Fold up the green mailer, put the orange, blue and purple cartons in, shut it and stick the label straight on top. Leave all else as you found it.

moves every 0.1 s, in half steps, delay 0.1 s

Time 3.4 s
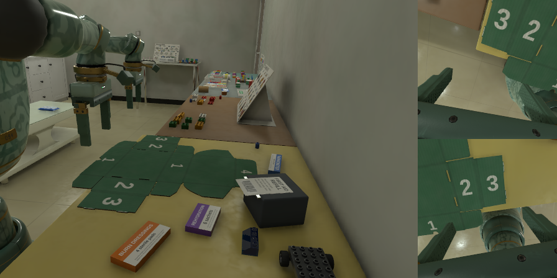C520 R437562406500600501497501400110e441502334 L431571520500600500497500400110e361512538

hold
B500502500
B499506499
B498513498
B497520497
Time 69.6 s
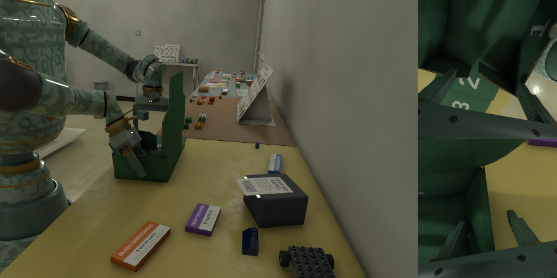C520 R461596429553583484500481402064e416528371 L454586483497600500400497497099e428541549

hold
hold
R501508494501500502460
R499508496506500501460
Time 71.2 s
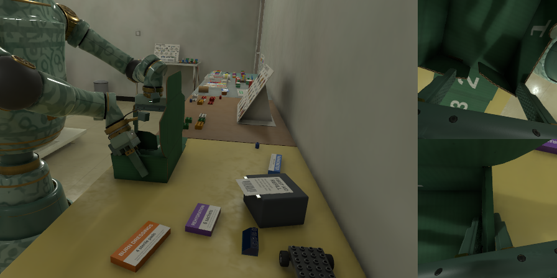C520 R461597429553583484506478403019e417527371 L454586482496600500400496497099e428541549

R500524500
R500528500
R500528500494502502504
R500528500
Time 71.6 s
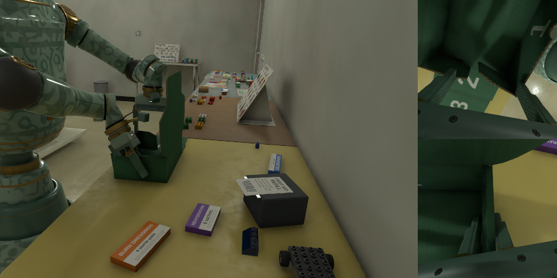C520 R461598429554583484506477403021e416528371 L454586482496600500400496497099e428541549

R500528500496502501500
hold
hold
hold
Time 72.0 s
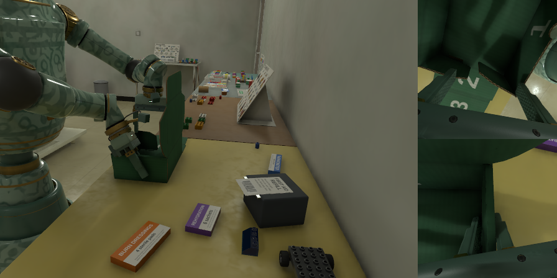C520 R461598429553583484506477403021e416528371 L454586482496600500400496497099e428541549

R503526500494500499505
hold
R503528500
hold
R503528500496502498500
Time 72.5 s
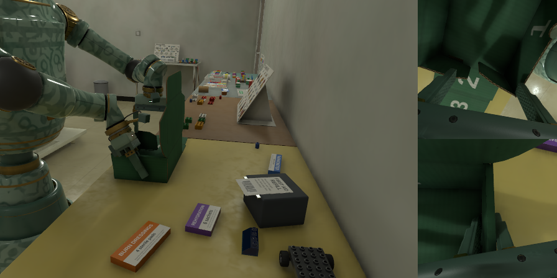C520 R461598429553584484506477403021e417528372 L454586482496600500400496497099e428541549

hold
hold
R503528500
hold
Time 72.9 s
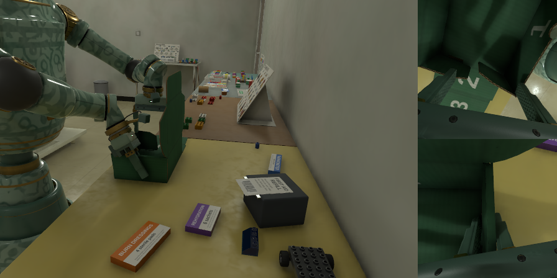C520 R461599429552584484506477403021e416528372 L454586482496600500400496497098e428541549

hold
hold
hold
hold
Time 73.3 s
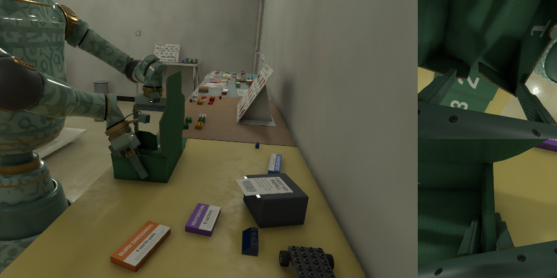C520 R461599429552584484506477403021e416528372 L454586482496600500400496497098e428541549

hold
hold
R503524500496500498510 L502514499501508502500
R503522500496500498507 L501514494501516502500
R503516500 L501514494501516502500
